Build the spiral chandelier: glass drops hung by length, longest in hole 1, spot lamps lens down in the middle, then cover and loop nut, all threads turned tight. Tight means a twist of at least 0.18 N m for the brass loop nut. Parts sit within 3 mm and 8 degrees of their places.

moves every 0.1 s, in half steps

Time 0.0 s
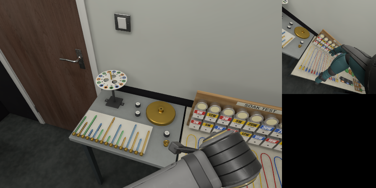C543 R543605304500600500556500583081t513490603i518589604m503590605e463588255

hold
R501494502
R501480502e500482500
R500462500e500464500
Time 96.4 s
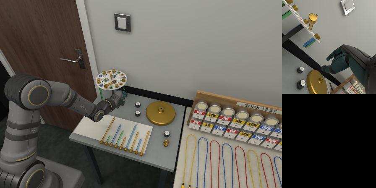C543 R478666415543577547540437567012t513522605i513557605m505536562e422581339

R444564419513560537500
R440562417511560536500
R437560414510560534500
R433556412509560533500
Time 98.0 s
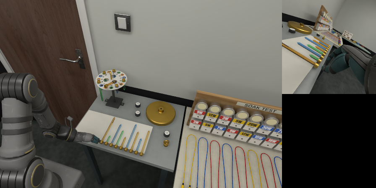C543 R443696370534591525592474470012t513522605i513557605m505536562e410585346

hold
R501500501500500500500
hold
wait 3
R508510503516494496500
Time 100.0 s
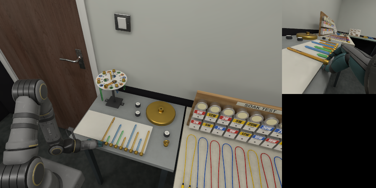C543 R447707374538574555592474472009t513525605i513558605m505536562e405603361

Rt499505500
Rt499505500
Rt500505500
Rt500501499i500499500
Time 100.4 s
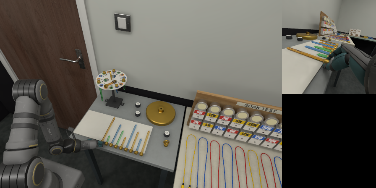C543 R447707374538574555592474472005t513530605i513559605m505536562e405603361

Rt501511496i501488497m500500499
Rt502521490i503477492m500500497
Rt504528485i505471487
Rm500500497
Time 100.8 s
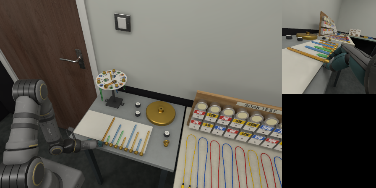C543 R447707375538574555592474472001t513532604i512556605m505536560e405603361

Rt503526486m500500497
hold
Rt503526487m500500497
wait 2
Rm499497498
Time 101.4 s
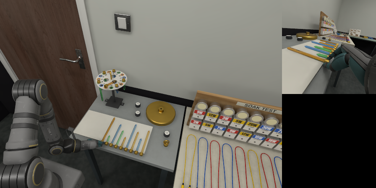C543 R447707374538574555592474471001t513533604i512556605m506536555e405603361

hold
hold
hold
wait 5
R500494500
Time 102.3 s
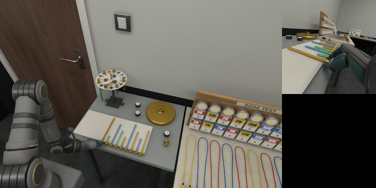C543 R447707374538574555592474472000t513533604i512556605m505534554e405603361

R500486500
R501474499
R500464500
R490450507500496503500
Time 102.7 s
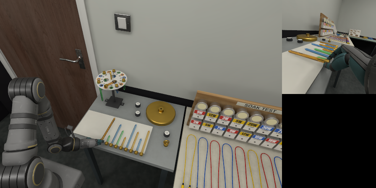C543 R447702374537574555592474472000t513533604i512556605m505534554e406599358

R477442516498490507500
R461446528497482514500
R445458540495474518500
R427470557495466524500
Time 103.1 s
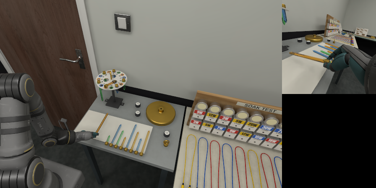C543 R438693380524578557597482483000t513533604i512556605m505534554e406587348

R415474565495458524500
R407472570495452524500
R407470570496450522500
R407468573496448520500
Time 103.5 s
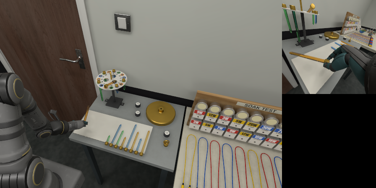C543 R421689392496582557599496512000t513533604i512556605m505534554e406579338

R409464573497448517500
R411458572497446514500
R415452570498444510500
R422444569500442506500
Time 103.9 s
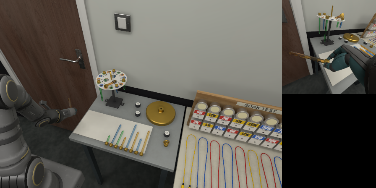C543 R404681405472582550590504544000t513533604i512556605m505534554e406576331

R428436567503442503500
R437428564503442497500
R447424563505440493500
R461418561505440487500
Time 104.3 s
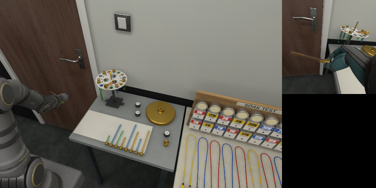C543 R393671414458582540571502570000t513533604i512556605m505534554e408574326

R477414557505442482500
R492410551507446475500
R508408547507448469500
R525410542506452462500
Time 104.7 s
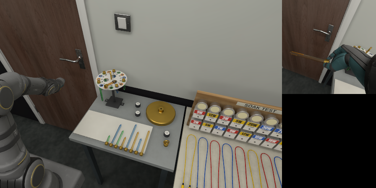C543 R390655423459587528542491590000t513533604i512556605m505534554e409573323

R540412537504454458500
R554414532505460455500
R567416525503466453500
R577420521503470451500
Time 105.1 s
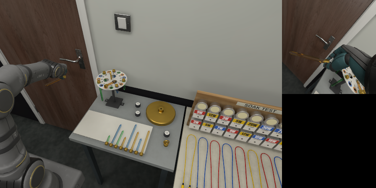C543 R399640429478595521513481597000t513533604i512556605m505534554e411572321

R584422515502474449500
R592424511498480448500
R593426506498484448500
R596428504496488446500
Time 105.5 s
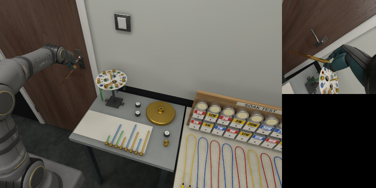C543 R418625431510597520491481598000t513533604i512556605m505534554e412572320

R596428501496490446500
R596426498494494446500
R594428495494498446500
R591430495494500443500
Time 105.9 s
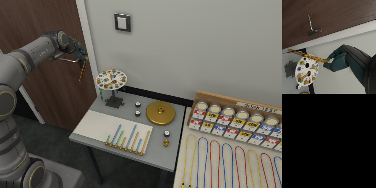C543 R436612431542589517482489598000t513533604i512556605m505534554e412572320

R585438498494502440500
R573462506495502439500
R559490514498502442500
R536520516499500457500
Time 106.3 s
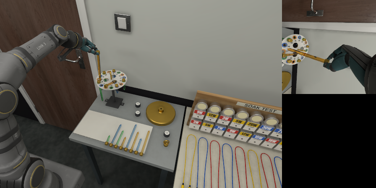C543 R449605432571569515481498598000t513533604i512556605m505534554e412572322

R517536512
R505534506500498492500
R503522503500500497500
hold
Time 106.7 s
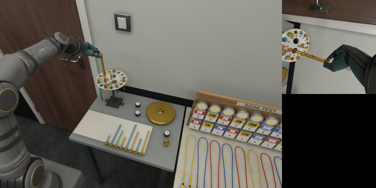C543 R451610433575564515480500598000t513533604i512556605m505534554e412573323

hold
hold
R501500499
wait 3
R502508496
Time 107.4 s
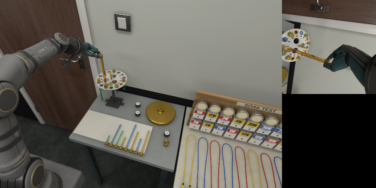C543 R451611433575564515481500598000t513533604i512556605m505534554e412573323

R500516492501500501500
R500524492
R500526494
R501530499
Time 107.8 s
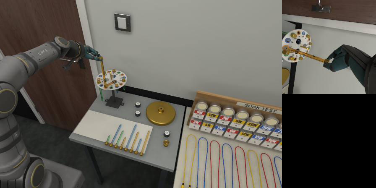C543 R451614432575565515481499598000t513533604i512556605m505534554e411572322

R503538500
R503556500
R501574499
R500596500
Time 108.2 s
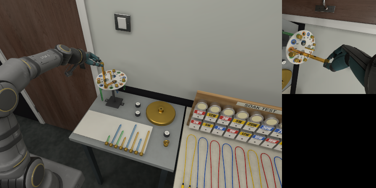C543 R451624432575564515481499598000t513533604i512556605m505534554e411573324

R500610500
R500622500
R500622500
R500610500
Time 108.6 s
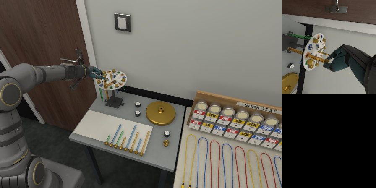C543 R451642432575564515481499598000t513533604i512556605m505534554e409576331

R501590499
R501562499
R503538500
R501518501
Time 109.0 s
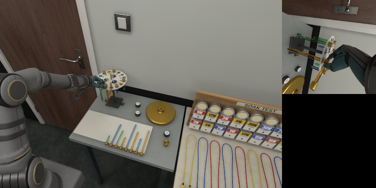C543 R451658432575565515481499598000t513533604i512556605m505534554e408579337

R501508501
hold
R501500499
hold
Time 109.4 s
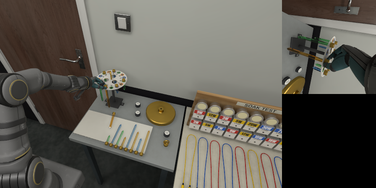C543 R451659432575565515481499598000t513533604i512556605m505534554e408579338

hold
hold
hold
hold
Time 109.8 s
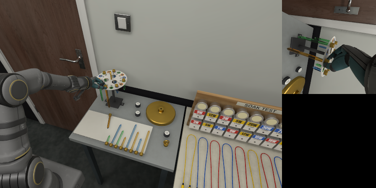C543 R451659432575565515481499598000t513533604i512556605m505534554e408579338

hold
hold
hold
Rt502514495i503485496
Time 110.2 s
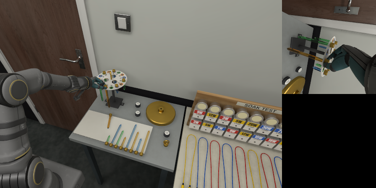C543 R451659432575565515481499598000t513533604i512556605m505534554e408579338

Rt499500500i500499500
Rt500499500i500501500
Rt500499500i499501500
Rt501499500i500502500
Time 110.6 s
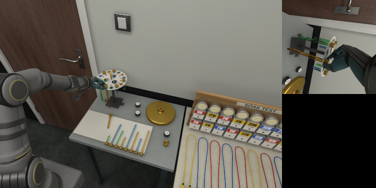C543 R451659432575565515481499598003t512530604i512558605m505534554e408579338

hold
Rt500499499
hold
Ri500499500
R503498500t500494501m500501504
R503490500t500494501i500498500
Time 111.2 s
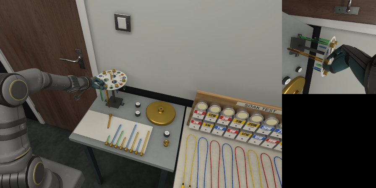C543 R451659432575565515481499598007t512527604i512559605m505534556e408579338

R503480500m501501504
R504464496501498507500
R508450488504498516500
R511450476505498528500i500499500m500501501
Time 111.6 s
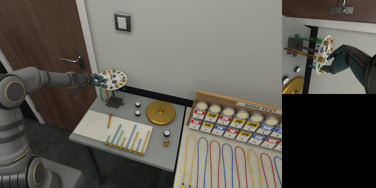C543 R451652431571569517480497598010t512524604i513558605m506535558e409577334

R514464465506498538500t500499500i500498500m500500502
R507484458509496551500m500500502
R496498455517496560500i500499500m500500502
R485508457523498566500m500501501
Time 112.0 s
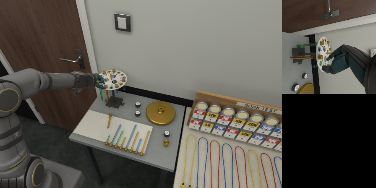C543 R451650423546586523481484597010t512523604i513557605m506535560e412573325

R476512465531502566500m500501501
R474510475539508562500
R481506485543518558500m500501501
R495504491543532553500
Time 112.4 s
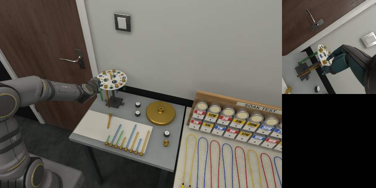C543 R445652419514589543498457590011t512523604i513557605m506536561e414572321

R512508492539544545500m500501501
R525516488535552538500
R535526479528560534500
R544536468522564529500
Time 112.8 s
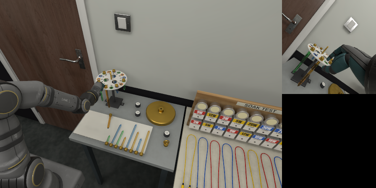C543 R449654417510581557537444574011t512523604i513557605m506536562e413573324

R546546458513568526500
R543556446506568524500
R536562439502568523500
R528566430498566521500
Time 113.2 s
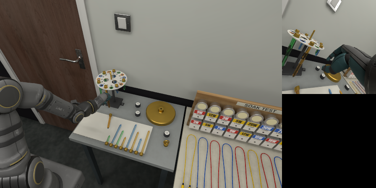C543 R457664408521581555571449548011t512523604i513557605m506536562e410575329

R520570424495566521500
R510570417492564521500
R500570415489564521500
R489570412489562521500
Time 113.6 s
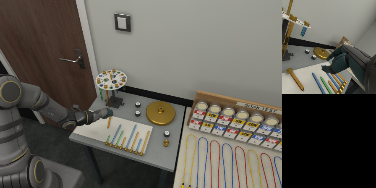C543 R459677392530586540590461518011t512523604i513557605m506536562e407577334

R481570409489562521500
R472568408489560518500
R464566411491560517500
R463560422492554515500
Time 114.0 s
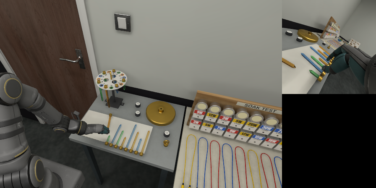C543 R454689375532592524594470485011t512523604i513557605m506536562e403581340

R470550444495540513500
R480536469497526508500e485520522
R491522487e488514517
R497510497
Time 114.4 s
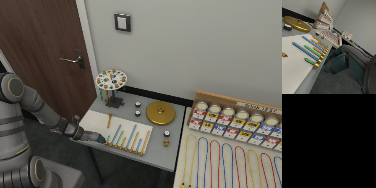C543 R451695369532593517592474472011t512523604i513557605m506536562e400584344

R500504500
hold
hold
R501500501
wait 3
R510506502513494496500
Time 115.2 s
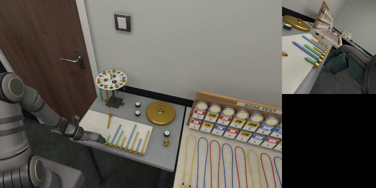C543 R450695369531593517592474472011t512523604i513557605m506536562e400585345

R517514501527486491500
R518522502539478489500
R514526503544476489500
R513532505546476490500
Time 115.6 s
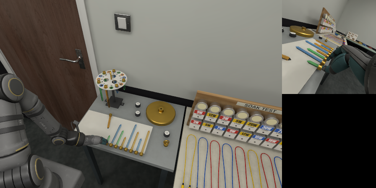C543 R453698370534586538594473477011t512523604i513557605m506536562e395591350

R510538505541478492500
R507540507530482494500
R501536507517490498500
R498526507508496500500
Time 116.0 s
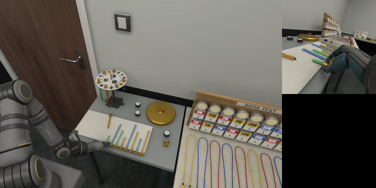C543 R454705372532575558595474482011t512523604i513557605m506536562e391605359

R496516504
hold
hold
R501502501t500498500
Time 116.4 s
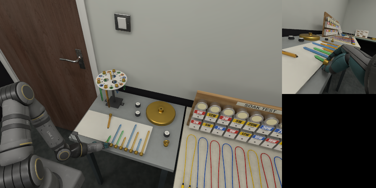C543 R454707372531574560595474482010t513524604i513557605m506536562e391607360

hold
hold
hold
Rt499500501
